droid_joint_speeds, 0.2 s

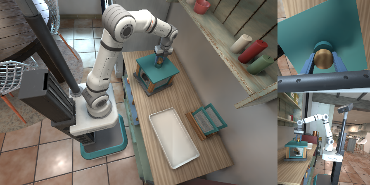R joints -23 18 101 0 61 114, 521 195 243, 0 0 -100, 100 -1 0, 43. Torso joints 530. Base. Camera 124 -370 880, 24 46 -86, 96 -27 13

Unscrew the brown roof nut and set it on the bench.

[0.00, -0.02, -0.01, 0.00, 0.01, -1.89, 0.70, 0.000, 0.000, 0.000, 0.00]
